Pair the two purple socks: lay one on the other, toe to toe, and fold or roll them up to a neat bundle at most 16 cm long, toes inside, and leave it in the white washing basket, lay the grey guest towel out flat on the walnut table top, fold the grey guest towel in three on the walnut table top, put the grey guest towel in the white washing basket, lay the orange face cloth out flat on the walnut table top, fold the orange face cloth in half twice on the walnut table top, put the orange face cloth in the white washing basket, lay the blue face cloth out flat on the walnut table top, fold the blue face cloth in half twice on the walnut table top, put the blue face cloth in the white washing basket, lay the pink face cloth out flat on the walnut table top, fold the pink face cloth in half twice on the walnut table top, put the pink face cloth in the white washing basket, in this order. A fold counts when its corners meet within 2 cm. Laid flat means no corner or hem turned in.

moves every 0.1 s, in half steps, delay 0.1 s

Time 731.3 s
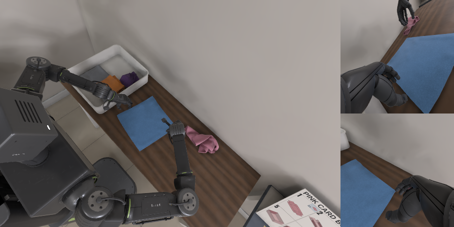C563 R532732342464593508568521571050t512508604i518571605m503570605r489571602l476573592e537681246 L457744371501600499402500479037t513484604i518436605m503434605r489435603l477433592e364679383

L452550471506520499500t500499500i500501500m500501500
L469532481503512500500t500502500m500501500
hold
Lm500501500
hold
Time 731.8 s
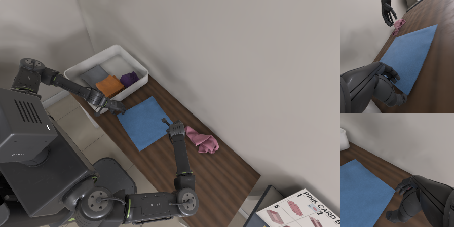C563 R532732342464593508568521571050t512508604i518571605m503570605r489571602l476573592e537681246 L452750368501600500401501486036t513485604i518436605m503436605r489436603l477434592e360680381

hold
hold
hold
L501498498
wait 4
R497498500502502504500
R490496503508508513500
R481492508515516526500e502498491
R458482519524526548500e502496487
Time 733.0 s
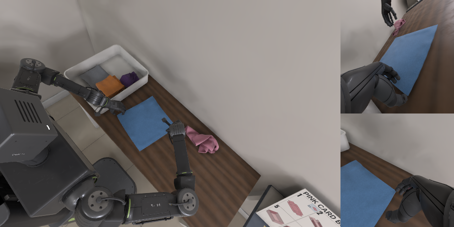C563 R531731342460591511569522569050t512508604i518571605m503570605r489571602l476573592e537682245 L452750368501600500401501486036t513485604i518436605m503436605r489436603l477434592e360680381

R423464532532536577500e500500487
R393440542538546606500e496508485
R382412546536556635500e494514485
R392384544531566661500e493516482
R423366539523574685500e492520481
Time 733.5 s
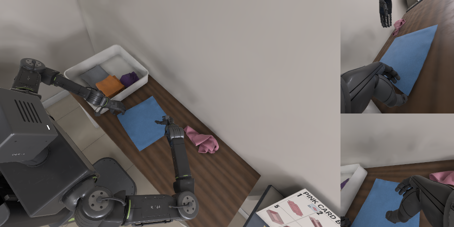C563 R510718352421538548561556556050t512508604i518571605m503571605r489571602l476573592e536683242 L452750368501600500401501486036t513485604i518436605m503436605r489436603l477434592e360680381

R465366529512580707500e491520478
R512384517501582724500
R546420502491580737500
R560466490484576744500e484530481
R558518476478572744500e485530484
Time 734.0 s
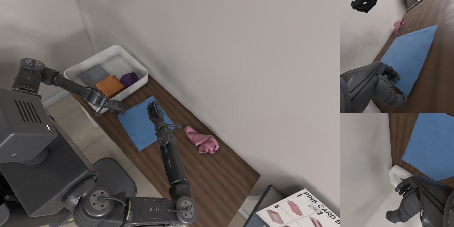C563 R513690358512449585448570549050t512508604i518571605m503571605r489571602l476573592e534687237 L452750368501600500401501486036t513485604i518436605m503436605r489436603l477434592e360680381

R542568461475572739500e484528485
R518606443471576727500e484528485
R487628428467578709500e485526486
R458632413463580688500e487522488
R437624405457578663500e488518489
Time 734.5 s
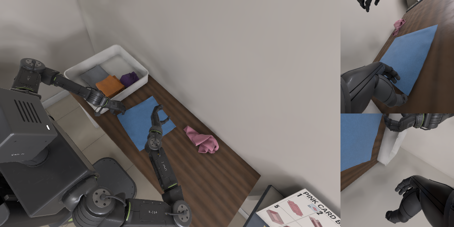C563 R519712347567545559445477580050t512508604i518571605m503571605r489571602l476573592e531692233 L452750368501600500401501486036t513485604i518436605m503436605r489436603l477434592e360680381

R425604400455574636500e489516492
R422584404454566611500e490514493
R428562413458556586500e492510494
R442542428465544563500e492508497
R457526447473532542500e496506499
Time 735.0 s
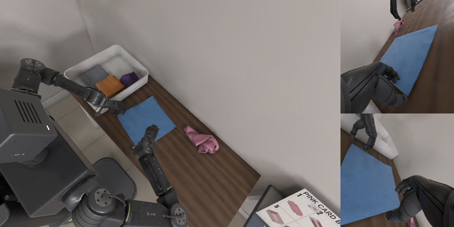C563 R501735324510599508519491598050t512508604i518571605m503571605r489571602l476573592e529695231 L452750368501600500401501486036t513485604i518436605m503436605r489436603l477434592e360680381

R474512468483518522500e499502502
hold
hold
R498500499
hold
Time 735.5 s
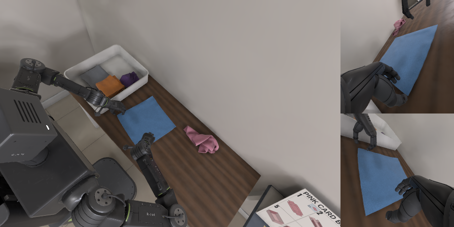C563 R497736320500600500527500596050t512508604i518571605m503571605r489571602l476573592e529695231 L452750368501600500401501486036t513485604i518436605m503436605r489436603l477434592e360680381

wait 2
R494508495t500501500i500498500m500499500r500499500l500499500
R487518490502496501500t500504500i500497500m500497500r500497500 L498500499
R476536485503494500500t500503500i500498500m500499500r500496500l500496499 L498502499
R470550480503492500500t501508500i500497500m500498500r500494500l500494499 L497504500
R467556480501492498500t500504500i500495500m500495500r500496500l500498500 L497506500
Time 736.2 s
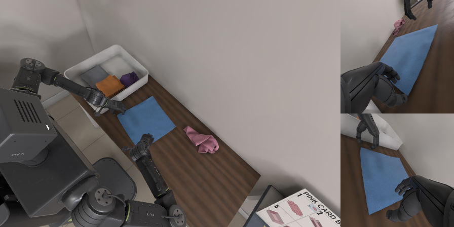C563 R494742318500600501525499597043t513512604i518568605m503569605r489567602l477568592e526698229 L452750368501600500401501486036t513485604i518436605m503436605r489436603l477434592e360680381

R473554482500492500500t500503500i500498500m500499500l500498500 L497510500
R482548487500494500500t500508499i500495499m500497499 L498512499
R490542493t500500501i500499500m500499500 L498514499
R497534498t500504500i500497500m500497500 L498514499
R498528499t500496501i500501501m500499501 L498516499
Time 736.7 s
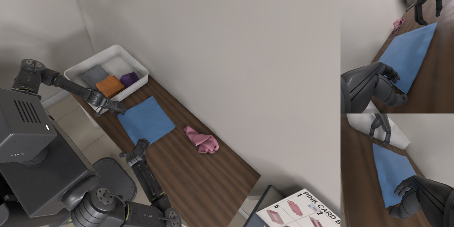C563 R490752316500600501521499598034t513518604i518563605m503565605r489564602l477566592e523701227 L452753368501600500401501486036t513485604i518436605m503436605r489436603l477434592e360681381

R500518497t500497500 L500514497
R500510497 L500510497
hold
hold
R500504497500500500500 L500504497501500498500
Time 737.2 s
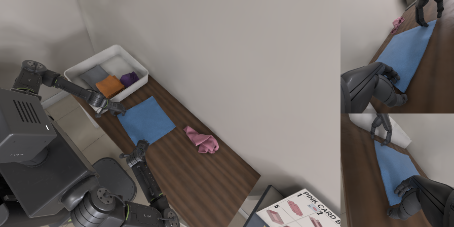C563 R490755316500600502521498598036t513515604i518563606m503564605r489564602l477566592e522702226 L452755368501600500401501486036t513485604i518436605m503437605r489436603l477434592e361682380

R500504497503500500500t500501500i500499500r500498500l500498500 L500504497504500498500r500502499l500501500
Rm500499500r500499500l500499500 L500502497507500498500t500495500i500502500m500501500r500506499l500506500
R500504497506500499500r500498500l500498500 L500502497508500496500t500499500r500501500l500501500
R500504500t500505500i500497500m500499500r500494500l500494500 L501502498508500496500t500497500r500504500l500504500
R500504500504500498500t500502500i500498500m500498500r500498500l500498500 Lt500500501m500501500r500499500l500499500
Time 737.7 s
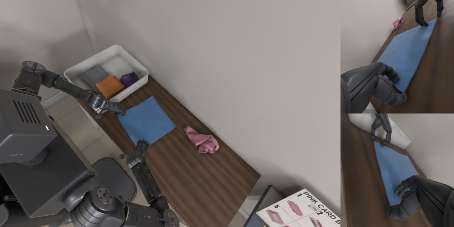C563 R490755316501600505521495598035t513516605i518562605m503563605r489563602l477564592e522702225 L452755368504600504401505486032t513483604i518438605m503438605r489439602l477437592e360683380

R500502500503500500500t500503499i500498499m500499500r500496500l500496500 L501502498504500498500t500497500i500501500r500503500l500503500
R500502500t501508498i500495499m500498500r500496500l500497500 Lt501491499i500504500m500502500r500503500l500503500
R502504501t501514497i500492499m500496500 L503502500501500498500t501485497i500508499m500504500r500504500l500504500
R500502503t501513498 L503502500t501486496m500504499
R500502503501500498500t500509498i499493499m500496500r500498500l500498500 L503502500500500497500t501490497i500508498m500505499r500503500l500503500
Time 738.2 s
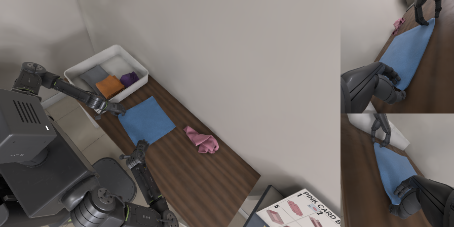C563 R491755317501600507520493598016t514529602i518556605m503559604r489556602l476558592e522703225 L453755368506600506401507486015t514470602i518443605m503442604r489444602l477442592e360684379

Rt500506499i499493499m500496500r500497500l500496500 L503502500r500503500l500503500
R500502500t500504499i500494499m500496500r500496500 L503502500i500505499m500503500r500503500l500503500
R500502503t500504499i500494499m500497500l501496500 L503500500t500498500i500504500r500503500l500503500
Rt500504499i500494499m500497500r500497500 L503500500t500498500m500502500
R500502503t500504499r500497500l500497500 L503500500t500497499i499504499m500502500r500502500l500502500
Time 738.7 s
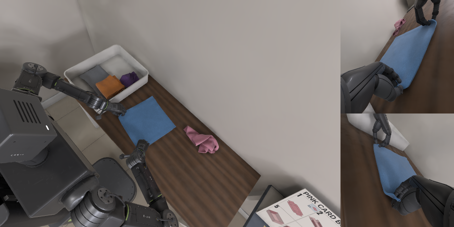C563 R491755318502600507520492598005t514534601i517551604m503554604r489552602l477553592e521703226 L454755369507600506401508486005t514465601i518448604m503446604r489448602l476446592e360684379

R500502503t500505499i500495499m500498500 L506500499t500496499i499504499m500502500r500502500l500502500
R502502504m500498500r500498500l500498500 Li500504499m500502500r500502500
R502502504t500506498i500495498m500498500r500498500l500498500 L504500501l501502500
R502502504499500502500t500507498i500495499m500498500r500498500l500498500 L504500501502500501500t499496499i500504500m500502500r500502500
R501500506m500498500 L507500500500500503500m500502500
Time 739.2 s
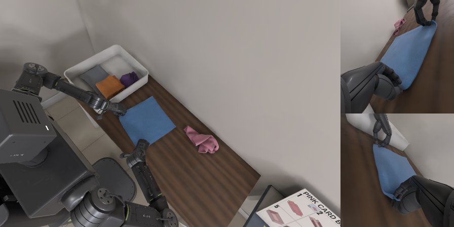C563 R491755318502600507520493598003t514534602i518549604m503551604r489548602l477550592e522703227 L455755369507600506401508486002t515464601i518450604m503448604r489450602l477449592e361685380

R501500506i499495499r500499500l500499500 Li500504499m500503499l500502500
R501502506497500500500t500508497i499494498m500498500r500498500l500498500 L506502499t500494498i500504499r500502500
R502502504t500509497m500497500 L504502501499500502500
L503500500500500503500m500502500l500501500
R502502501497500500500i500493498 L503500500i500504499m500503500
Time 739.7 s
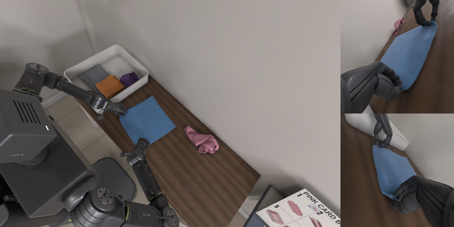C563 R491755320501600506520494598002t514534603i517548605m503549604r489545602l477547592e522703228 L456755369505600506401506486001t515464602i517452604m503450604r489453602l477451592e363685380

Rr500499500l500499500 L503500500500500503500t500493498l500501500
Rt501510496m501498499 Lr500501500
R500502500497502500500 L500500500500500503500t500492497i500505498m500503499l500501500
Lr500502500l500501500
R500502500497500500500 Ll500501500
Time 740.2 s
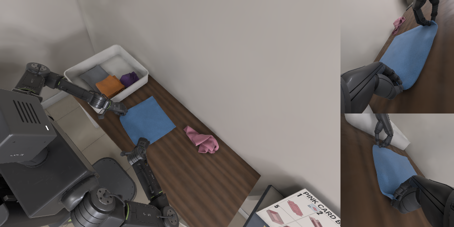C563 R491755320501600504521496598002t514534603i518548605m504549604r489545602l477546592e522703229 L456755369503600506401504486000t515464602i518452604m503451605r489454602l477453592e364685380

L500502497499500502500
hold
hold
Lm501503499
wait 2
L501500498
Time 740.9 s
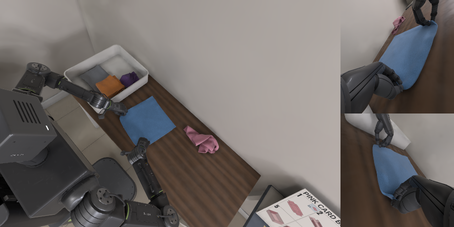C563 R491755320501600504520496598002t514534603i518548605m504549604r489545602l477546592e522703229 L456755369503600506401503486000t515464602i518452604m504451605r489455602l477453592e364685380

hold
L506500499
L508500499
L508500499
L508500499
L506498499
L506496499
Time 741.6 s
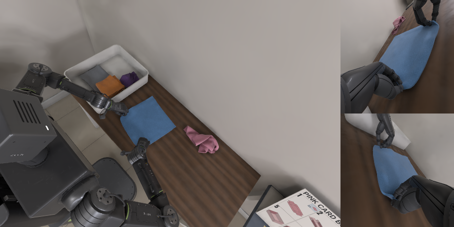C563 R491755320501600504520496598002t514534603i518548605m504549604r489545602l477546592e522703229 L458755369502600506401503486000t515464602i518452604m504451605r489455602l477453592e366686381

L504492498
L504488498e505492506
Re506496505 L503486500t499496498i499504499m500502499r500498500l500499500
L500488500t498504501i500499500m500499500r500495500l500495500
L500490500t498508502i500497501m500497501r500493500l500494500
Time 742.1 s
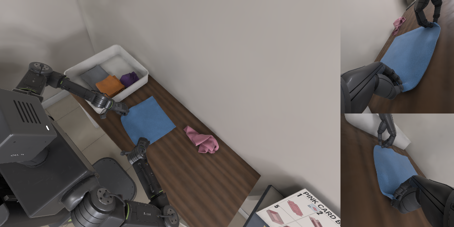C563 R491755320501600504520496598002t514534603i518548605m504549604r489545602l477546592e523703230 L459753369503600506401503486000t515464602i517452604m504451604r489454602l477453592e366684382

L497494498t498510502i500495501m500496501r500493500l500494500
L496496499t499509502i500495501m500495501r500495500l500495500
L494498498t500504500m500498500
L491498498t500504500i500496500m500496500r500496500l500495500
L490498497499500502500t500501500i500498500m500499500r500498500l500498500
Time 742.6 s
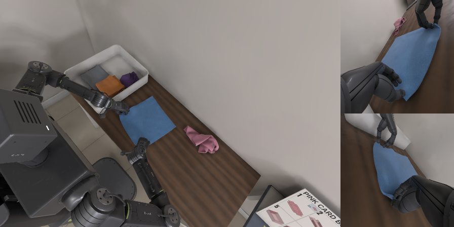C563 R491755320501600504520496598002t514534603i518548605m504549604r489545602l477546592e523703230 L458752369502600506401503486016t513475604i518446605m504446605r489446602l477444592e365684382

L487498498t500506500i500495500m500495500r500495500l500495500
L485498496t500503500i500498500m500498500r500498500l500498500
L484500498497500500500t500507500i500494500m500494500r500494500l500494500
L484500498t500502500i500498500m500498500r500498500l500498500
L487500498t500505500i500495500m500495500r500495500l500495500
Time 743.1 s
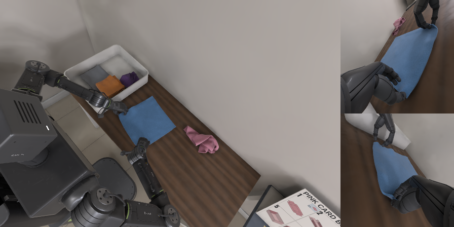C563 R491755320501600504520496598002t514534603i518548605m504549604r489545602l477546592e523703230 L455751369502600504401502486029t513482604i518440605m504440606r489440602l477438592e363682381

L490498497t500503500i500497500l500497500
hold
hold
hold
L500500500500506500500
